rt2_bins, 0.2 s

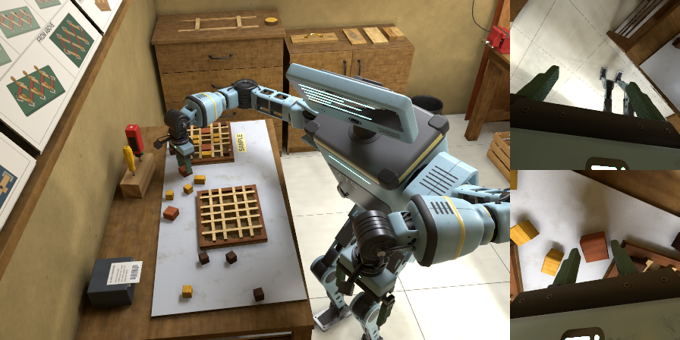R 460 -560 48, 0 0 -100, 5 -100 0, 51. L 477 337 252, 0 0 -100, 0 -100 0, 110. Base. Camera 956 653 1057, -44 -64 -63, -81 58 -3

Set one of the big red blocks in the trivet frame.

0 128 128 127 128 128 128 138 128 128 128 128 128 128 0 128 128 128
